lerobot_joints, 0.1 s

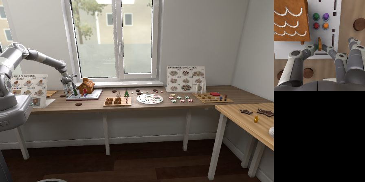R joints -88 65 -40 62 -3 74 152, 401 610 67, 29 -17 -94, -42 -91 4, 7, tips 0 -16 176, 30 99 175, 0 14 179, -30 95 176. Torso joints 765. Base. Camera 387 -832 505, 42 85 -32, 89 -45 -1
{"j1.pos": -87.9, "j2.pos": 65.1, "j3.pos": -39.8, "j4.pos": 62.4, "j5.pos": -3.0, "j6.pos": 74.5, "j7.pos": 152.4, "grip.pos": 5, "thumb_x.pos": 0.0, "thumb_y.pos": -16.1, "thumb_z.pos": 176.2, "index_x.pos": 30.3, "index_y.pos": 98.7, "index_z.pos": 175.1, "middle_x.pos": 0.0, "middle_y.pos": 14.5, "middle_z.pos": 178.7, "ring_x.pos": -30.3, "ring_y.pos": 95.4, "ring_z.pos": 175.8, "t1.pos": 764.7, "forward.pos": 0.0, "left.pos": 0.0, "turn_left.pos": 0.0}

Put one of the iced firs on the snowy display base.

{"j1.pos": -87.9, "j2.pos": 65.1, "j3.pos": -39.8, "j4.pos": 62.4, "j5.pos": -2.9, "j6.pos": 74.4, "j7.pos": 152.4, "grip.pos": 13, "thumb_x.pos": 0.0, "thumb_y.pos": -23.1, "thumb_z.pos": 176.2, "index_x.pos": 30.3, "index_y.pos": 112.8, "index_z.pos": 167.1, "middle_x.pos": 0.0, "middle_y.pos": 20.5, "middle_z.pos": 178.7, "ring_x.pos": -30.3, "ring_y.pos": 110.4, "ring_z.pos": 167.8, "t1.pos": 764.8, "forward.pos": 0.0, "left.pos": 0.0, "turn_left.pos": 0.0}
